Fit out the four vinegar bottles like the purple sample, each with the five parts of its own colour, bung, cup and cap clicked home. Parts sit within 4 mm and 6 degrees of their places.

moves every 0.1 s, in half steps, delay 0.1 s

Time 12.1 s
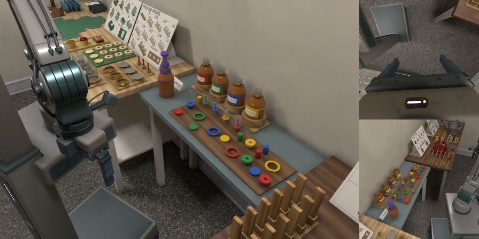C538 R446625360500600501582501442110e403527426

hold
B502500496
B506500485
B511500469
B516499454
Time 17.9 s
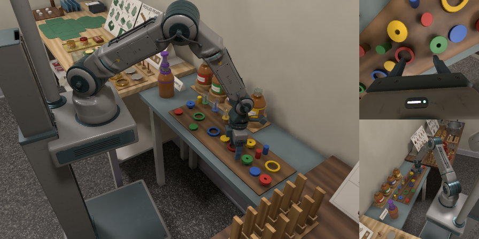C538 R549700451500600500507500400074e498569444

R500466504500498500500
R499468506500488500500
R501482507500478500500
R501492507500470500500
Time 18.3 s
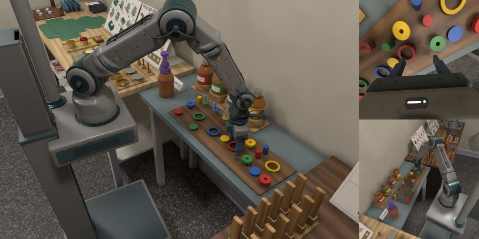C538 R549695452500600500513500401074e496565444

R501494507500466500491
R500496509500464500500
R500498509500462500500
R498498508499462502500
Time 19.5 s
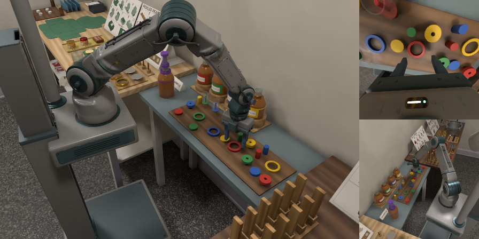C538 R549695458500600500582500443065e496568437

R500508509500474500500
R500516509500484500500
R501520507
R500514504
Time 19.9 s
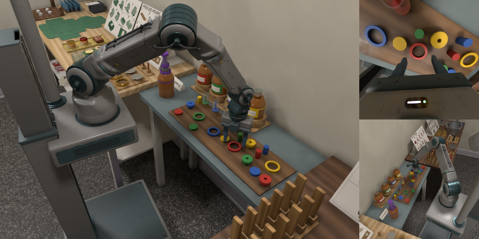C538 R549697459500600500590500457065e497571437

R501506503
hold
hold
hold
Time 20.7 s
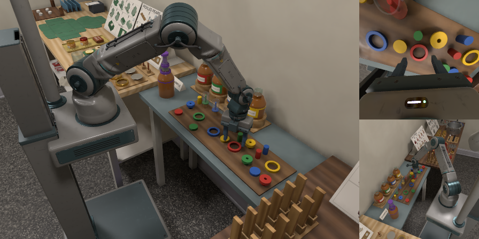C538 R549695460500600500581500441065e497569439

R502498501500536500500
R502498501500538500500
R502498501500538500500
R502500501500536500500
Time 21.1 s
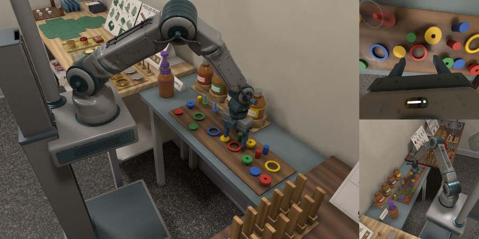C538 R549695460500600500564500423074e497567443

R501500503500536500500
R500500500500538500500
R502500501501538498500
R502502501501536498500
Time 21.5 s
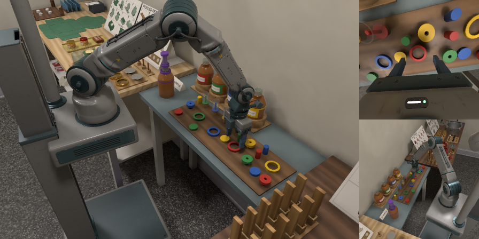C538 R550695460500600500536500407074e497567446

R499502502500536500500
R499502502500536500500
R500502500500536500500
R502502501502536501500
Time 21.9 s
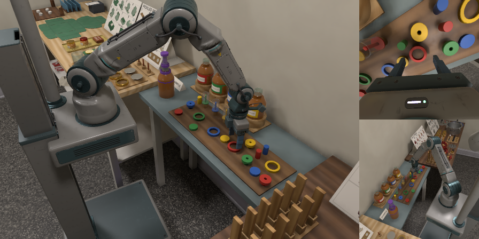C538 R550696461500600500510500400074e498566450

R502502501502532501500
R499506502500526500500
R499514502500516500500
R499520502
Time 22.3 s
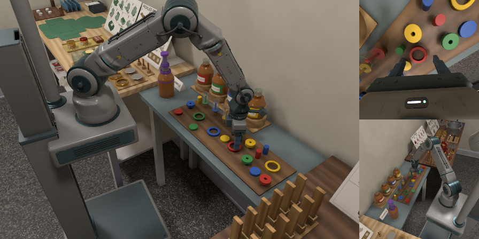C538 R550697461500600500494500400074e499567452

R501516498
hold
hold
hold
hold
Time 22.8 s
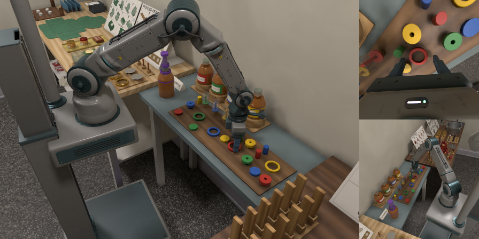C538 R550699461500600500494500400074e499568452

R501512503
R502526505
R503530504
R502522501
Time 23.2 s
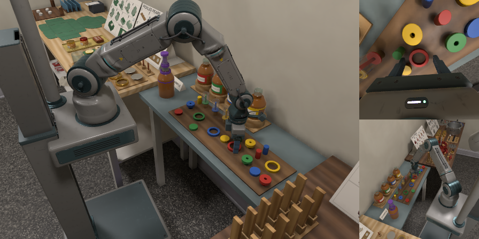C538 R550704461500600500494500400074e501572452

R498512499e504510495
Re500502496
hold
R500500500500500500460
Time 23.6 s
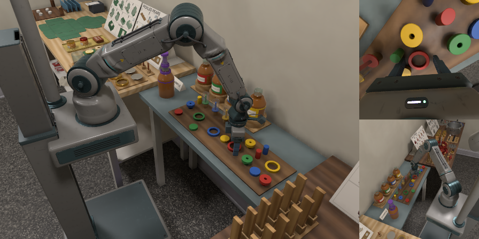C538 R550705461500600500494500400074e502573452

R500500500500500500460
R500500500500500500460
R500498500500500500490
R500500500500500500490
R500500500500500500490
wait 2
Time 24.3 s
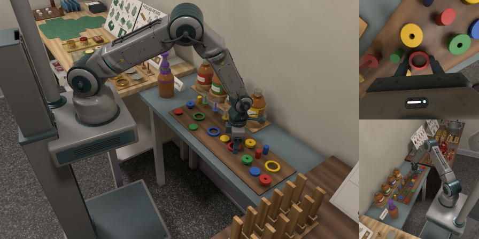C538 R550705461500600500494500400055e502573452

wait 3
R500474500
R500448500
R497420501
R498404504
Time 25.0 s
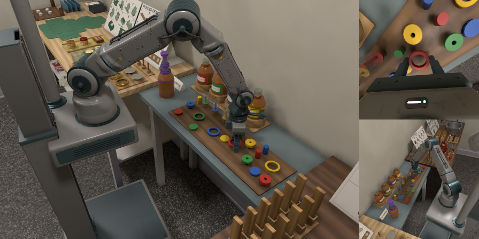C538 R550695461500600500494500400055e498566452

R497398512
R495400524
R491408547500494500500e456448517
R486420565500490500500e462456524
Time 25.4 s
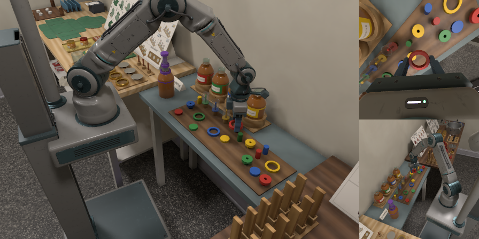C538 R549674467500600500495500400055e487553454

R484434579499486502500e469466532
R483446590499484502500e475474537
R482456596500484500500e479480539
R481464598500484500500e483486539
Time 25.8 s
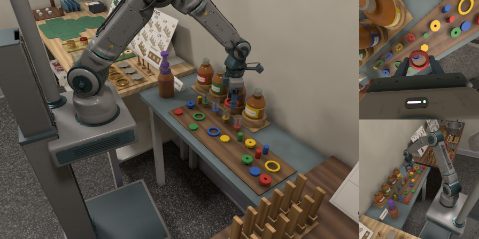C538 R545661485500600500506500400055e481546461

R481472600500484500500
R481478602500482500500
R478482605500482500500
R478486605502484501500
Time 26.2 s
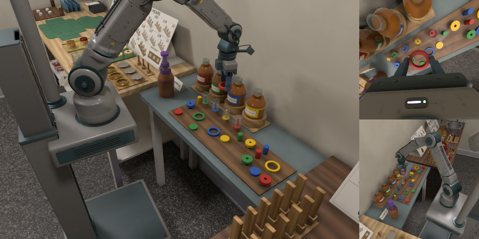C538 R541656508500600500519500402055e480545471

R479490603502484501500
R481492604500484500500
R480492606500482500500
R480492606501482498500
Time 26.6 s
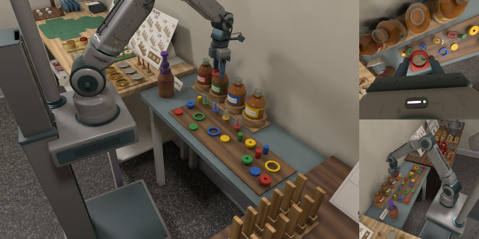C538 R537654530500600500531500405055e480548481

R479492603501484498500
R481492604500484500500e510526547
R481492604500484500500
R481494602502484501500
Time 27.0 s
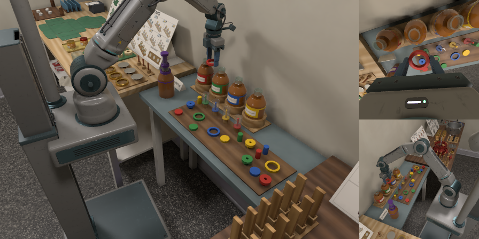C538 R533652553500600500543500410055e482553493

R478494605502484501500
R479498603500484500500
R482512591501484498500
R484528574501488498500
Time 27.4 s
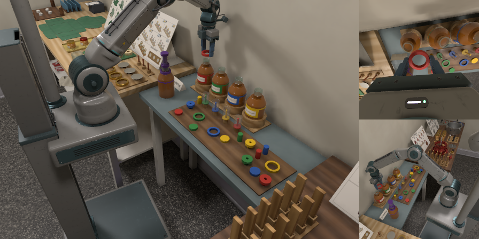C538 R528654576500600500555500416055e483562506

R492536545
R498536519500498500500
R500520504
R500506500
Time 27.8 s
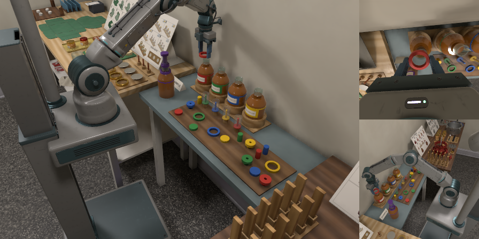C538 R527659581500600500556500417055e484568511

hold
hold
hold
R508506497
R514512494
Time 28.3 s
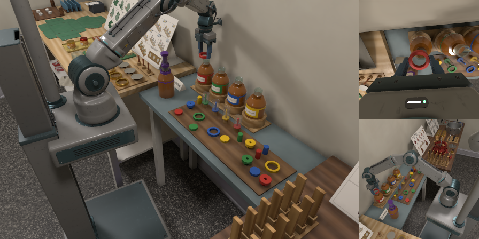C538 R527660581500600500556500417055e484568511

R512516495
R505514498
R500510500
R500508500
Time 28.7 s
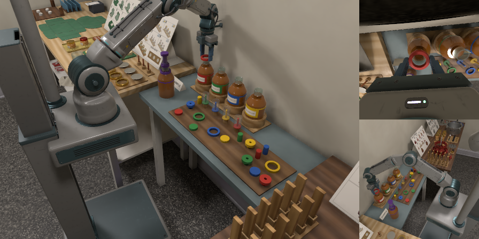C538 R529663580500600500556500417055e485570511

R500506500
hold
hold
hold
R501514498
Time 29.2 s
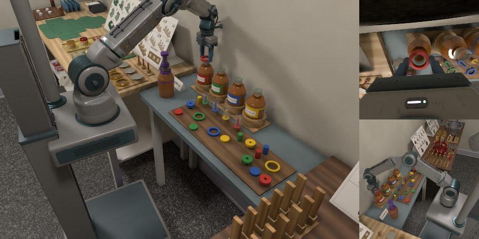C538 R529664580500600500556500417055e485570512

R500530500
R500536500
R500530500
R500520500
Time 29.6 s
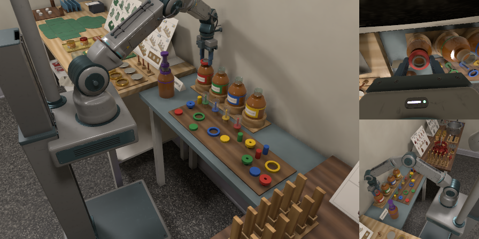C538 R529670580500600500556500417055e486573513

R500514500
hold
hold
hold
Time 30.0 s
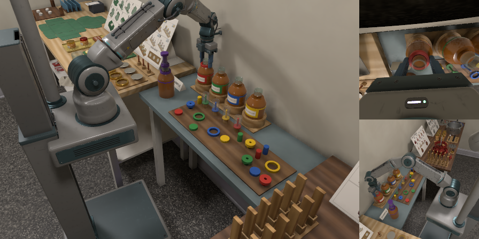C538 R529672580500600500556500417055e487574513

hold
hold
R500504500500500500513
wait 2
R500498500
R498484499
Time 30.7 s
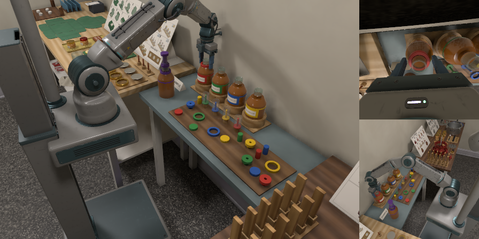C538 R529672580500600500556500417068e487574513

R500460500
R499432493e492468480
R496408485e486452469
R493412463
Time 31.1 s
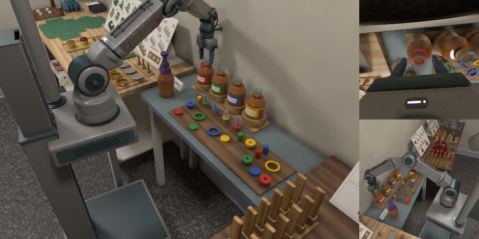C538 R529659579500600500556500417068e485567509

R489440441
R486480420500500500506
R483516407
R480542404
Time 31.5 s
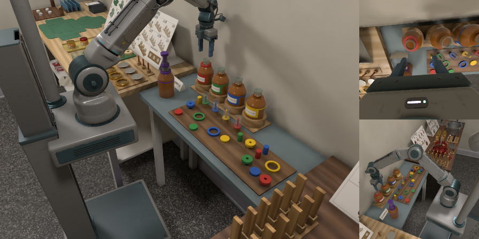C538 R526653563501600501556500417074e481554497

R483556407
R484564410
R486568411
R485570413
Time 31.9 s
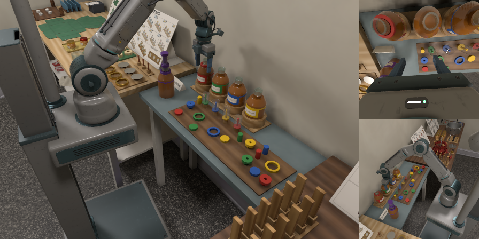C538 R522665545500600501556500417074e481551489

R484570414
R484570414
R484570414e521514475
R485574421e527522482
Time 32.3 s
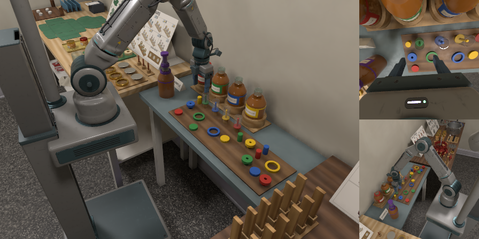C538 R519680527500600501556500417074e484552483

R488580434e530532497
R492574452e530536508
R494560475e524534514
R498536490
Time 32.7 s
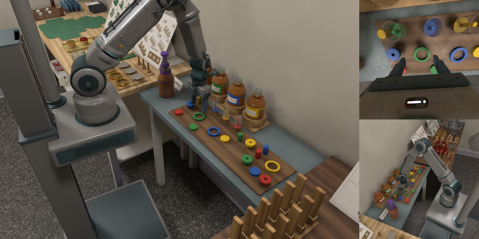C538 R516696514500600501556501417074e490559484

R499514497
R500502500
hold
hold
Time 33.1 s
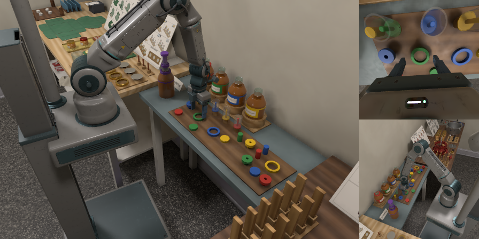C538 R516699513500600501556500417074e491560485

hold
R503512499
R504526495
R504530497
R503524499
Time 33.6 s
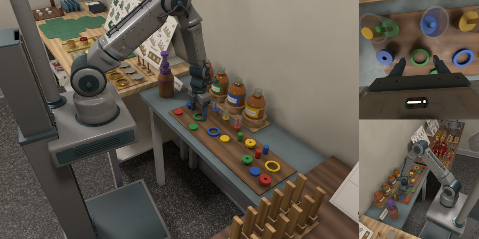C538 R516703513500600500556500417074e493564486

R500512500
hold
hold
R500500500500500500460
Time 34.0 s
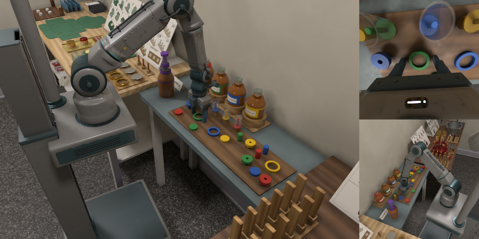C538 R517705513500600500556500417074e494565487

R500500500500500500460
R500500500500500500460
R500500500500500500490
R500500500500500500490
R500500500500500500490
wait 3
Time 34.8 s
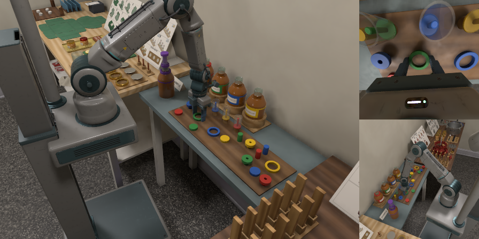C538 R517705513500600500556500417055e494565487

hold
R500474500
R503444504
R508416511
R515400520
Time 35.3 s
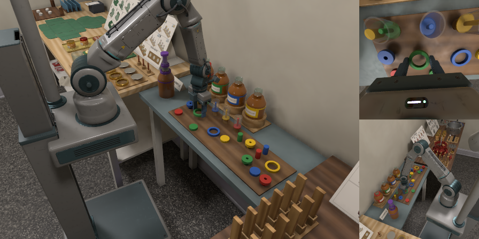C538 R517694514500600501556500417055e489558483

R524398534
R530404548
R537414560
R545422568
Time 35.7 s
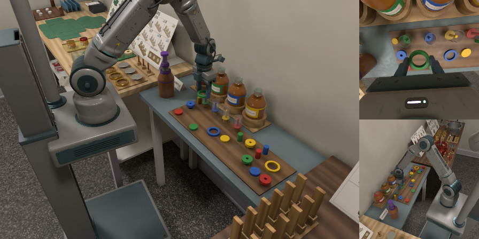C538 R524673524500600500556500417055e483550480

R548432575e506510519
R551440578e515520525
R554444582e518528536
R554448582e519534543
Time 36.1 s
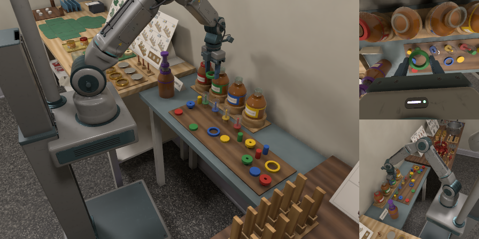C538 R535660541500600500556500417055e485553485

R546466574e521540544
R540490559
R525514536
R512528517
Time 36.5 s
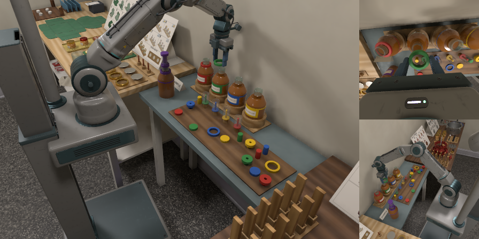C538 R543657553500600500556500417055e489562493

R503522504
hold
hold
hold
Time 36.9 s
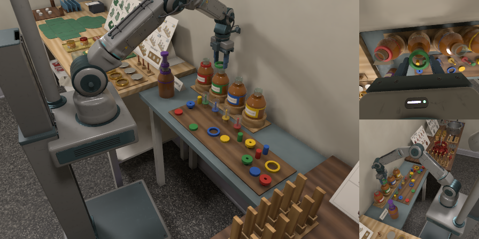C538 R544659554500600500556500417055e490563494

hold
R507508503
R512514508
R510516507
R505512503
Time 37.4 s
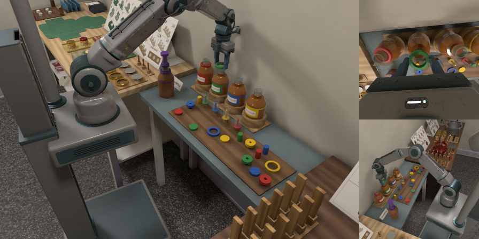C538 R545662555500600500556500417055e492566495

R502510501
R500510500
hold
hold
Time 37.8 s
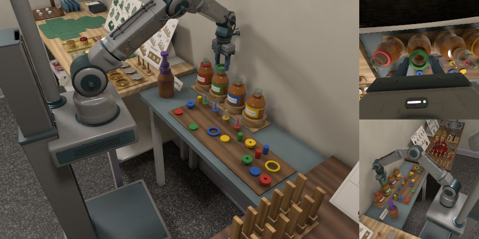C538 R546664555500600500556500417055e492567496

hold
R500514500
R500530500
R500536500
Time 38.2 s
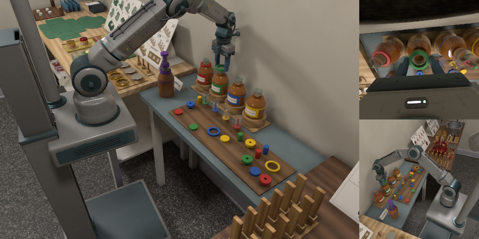C538 R546667555500600500556500417055e493568496

R500532500
R500522500
R500512500
hold
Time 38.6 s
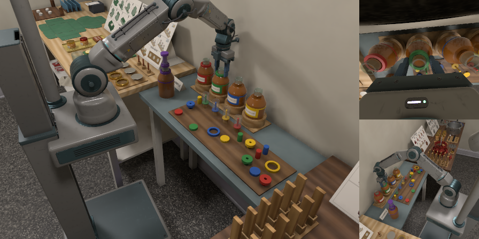C538 R546672555500600500556500417055e494571497

R500504500
hold
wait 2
R500500500
hold
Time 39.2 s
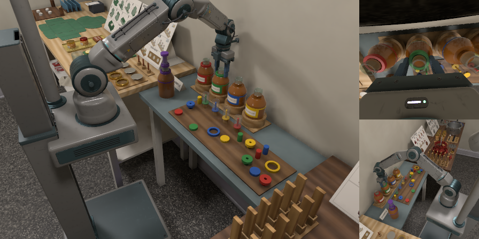C538 R546672555500600500556500417055e494571497

hold
hold
R500500500500500500514
hold
hold
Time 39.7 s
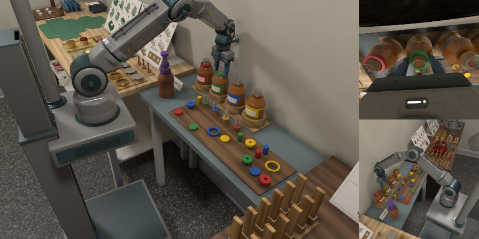C538 R546672555500600500556500417069e494571497

hold
R500492500
R500472500
R500446496
R498420490
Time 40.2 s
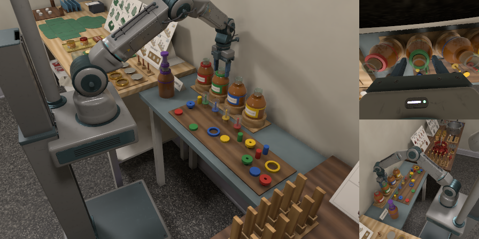C538 R546668555500600500556500417069e492568496

R493414477499502502500
R489428455499508502500
R486458433500514500506
R483494416500516500500
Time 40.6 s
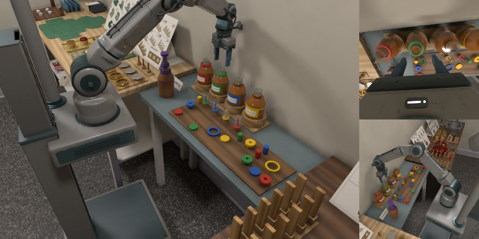C538 R544652548500600500552500415069e486556489

R483522407500518500500
R483540407500518500500
R481550411499518502500
R481558415499520502500
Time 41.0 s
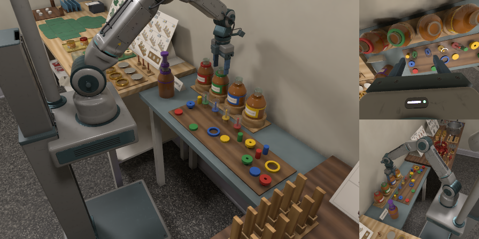C538 R540659526500600500539500408075e483550479

R485562417500520500500e505498467
R485562417500518500500e509502467
R482562418500518500500e511506472
R484564419500518500500
